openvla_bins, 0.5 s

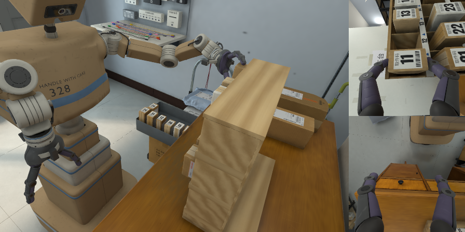R -333 177 582, -9 81 58, 50 -47 73, 126, tips 0 -74 146, 0 74 147. L 219 -140 699, 25 59 -77, -7 80 59, 77, tips 0 48 146, 0 -45 147. Base. Camera 915, 8 -81 -58

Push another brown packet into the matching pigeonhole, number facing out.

128 128 128 128 128 128 255 128 128 128 128 128 128 107 120 139 127 127 130 172 128 129 128 128 125 128 128 128 128
